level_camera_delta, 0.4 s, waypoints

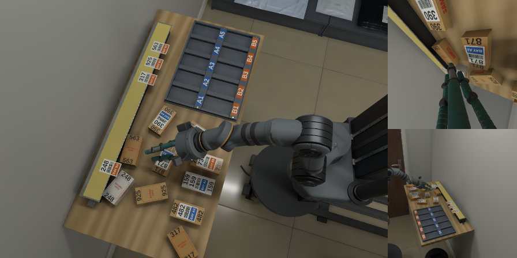R -140 993 272, -80 60 -1, 60 80 1, 26. Camera 1028, 0 94 34, 100 0 0

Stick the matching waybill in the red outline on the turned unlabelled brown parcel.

R520502649499515496500
